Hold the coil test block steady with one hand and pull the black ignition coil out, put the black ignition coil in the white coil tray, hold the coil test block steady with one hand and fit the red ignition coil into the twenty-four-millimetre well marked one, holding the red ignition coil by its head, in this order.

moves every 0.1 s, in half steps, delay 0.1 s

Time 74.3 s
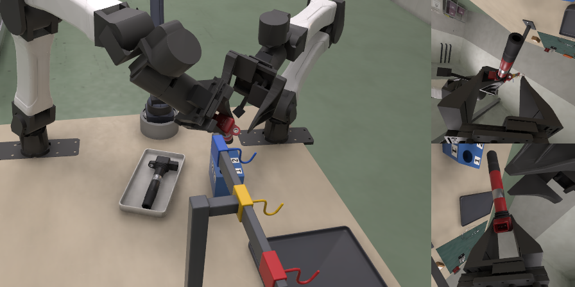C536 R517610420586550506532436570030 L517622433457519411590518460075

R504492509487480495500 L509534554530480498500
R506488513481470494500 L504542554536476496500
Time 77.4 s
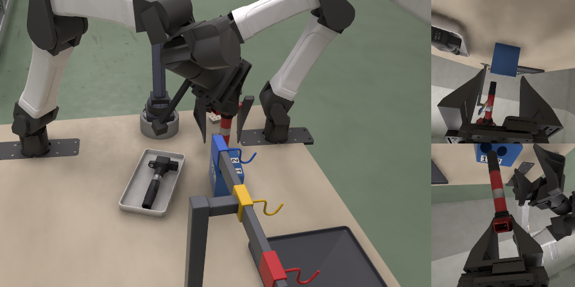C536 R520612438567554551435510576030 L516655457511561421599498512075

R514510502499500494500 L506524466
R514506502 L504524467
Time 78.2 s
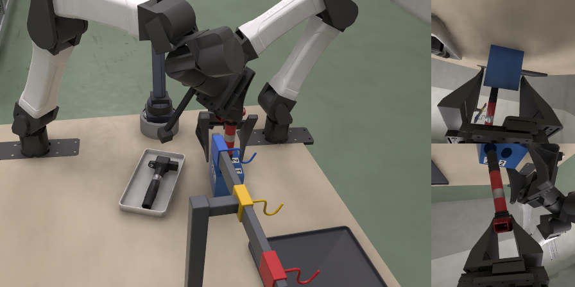C536 R522615438568553550436511576030 L518660449511561421599498512075

L498502501500502500460
L498502501500502500460
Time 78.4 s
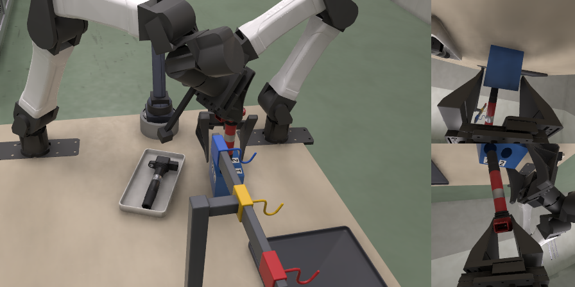C536 R522615438568553550436511576030 L518660449511560421599498512075

L497500499500500500460
L500500500502500499490
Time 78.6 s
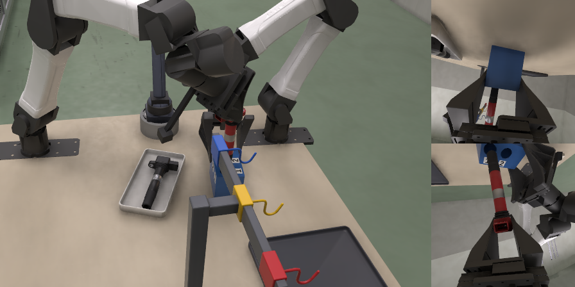C536 R522615438568553550436511576030 L517660449511560421599498512060

L500500500502500499490
L500500500500502500490
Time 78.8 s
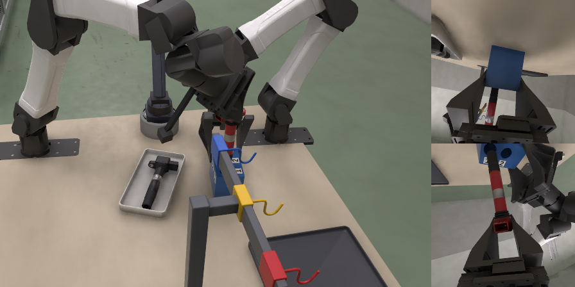C536 R522615438568553550436511576030 L517660449511560421599498512060

hold
hold
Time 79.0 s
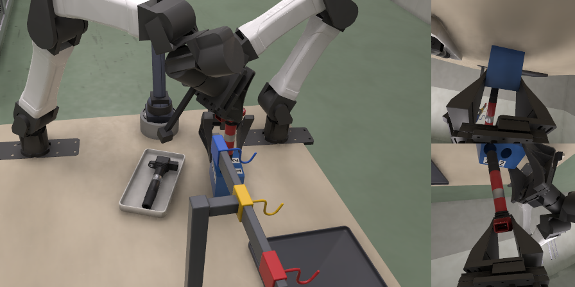C536 R522615438568553550436511576030 L517660449511560421599498512060

L500500500502500499500
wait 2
R505496502
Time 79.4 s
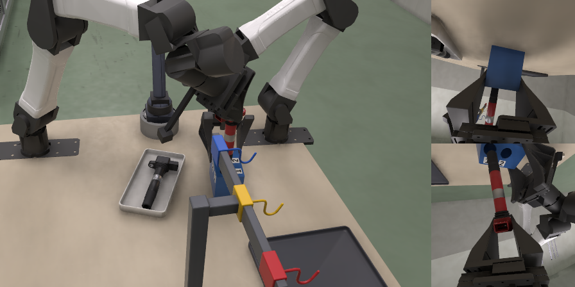C536 R522615438568553550436511576030 L517660449511561421599498512060

R507502501
R507506501
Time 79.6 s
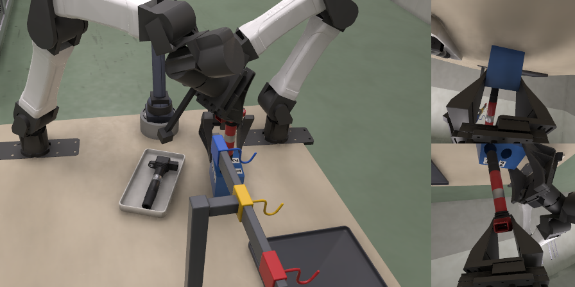C536 R522616438568553550436511576030 L517660449511561421599498512060

R505508502
R505510502
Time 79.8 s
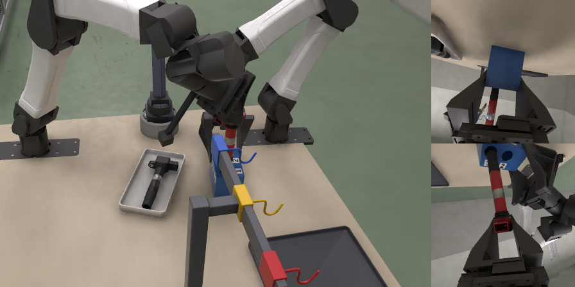C536 R523617438568553550436511576030 L517660449511561421599498512060

R504514503
R505522502
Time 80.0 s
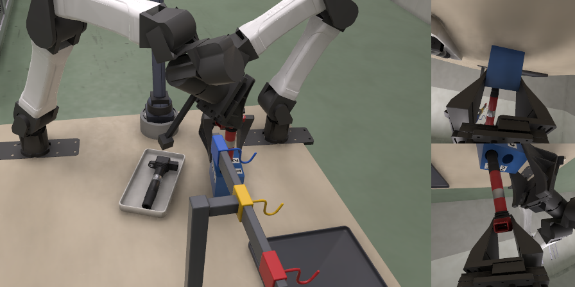C536 R523619438568553550436511576030 L517660449511561421599498512060

R504532500
R504538500
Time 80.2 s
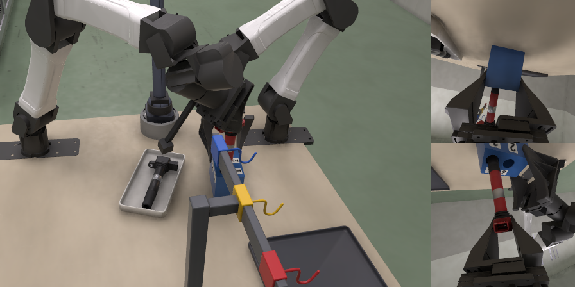C536 R523623438568553550436511576030 L517660449511561421599498512060

R505538502
R505530502
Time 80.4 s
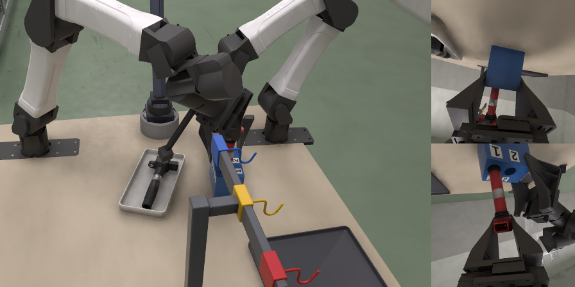C536 R523628438568553550436511576030 L517660449511561421599498512060

R504522503
R504512503
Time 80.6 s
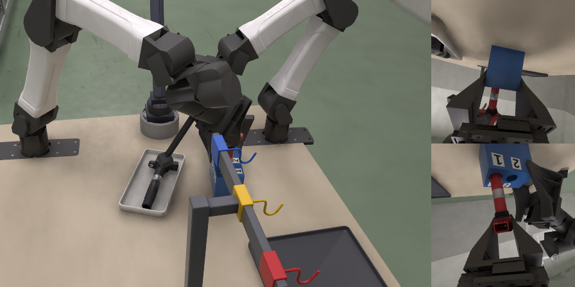C536 R523629438568553550436511576030 L517660449511561421599498512060

hold
hold
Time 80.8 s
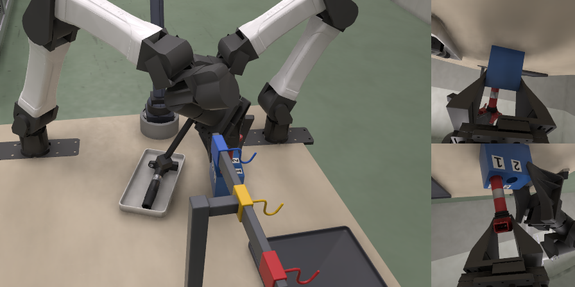C536 R522631438569553550436511576030 L517660449511561421599498512060

hold
R490522498501502506500
R474544497503506519500
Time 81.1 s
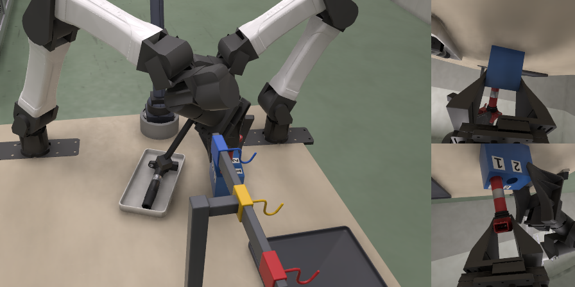C536 R522631438569553550436511576030 L517660449511561421599498512060

R461566497502510528500
R449584496502512539500
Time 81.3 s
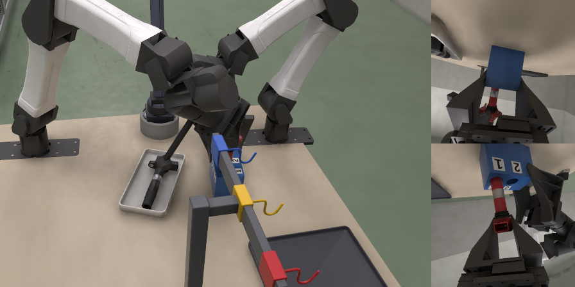C536 R522632438569553550436511576030 L517660449511561421599498512060

R437602498501514548500
R427610496501516557500
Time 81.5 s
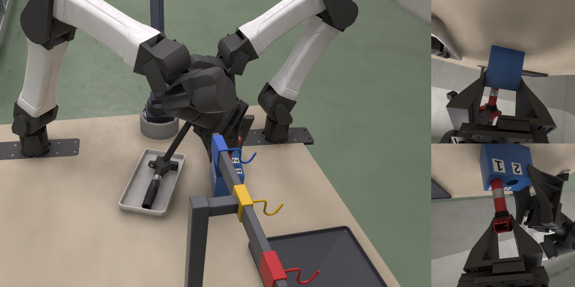C536 R521634438568553550436510576030 L517660449511561421599498512060

R424606495
R429596492
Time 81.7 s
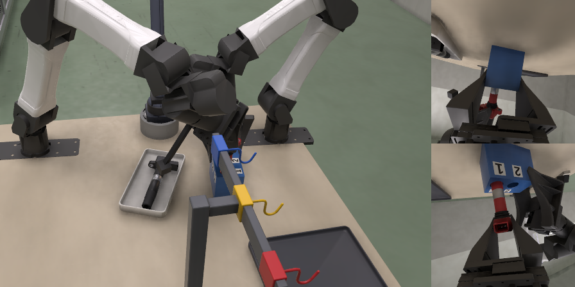C536 R521636438567554551436508576030 L517660449511561421599498512060

R443574492500514545500
R458554492499512534500 L499502503
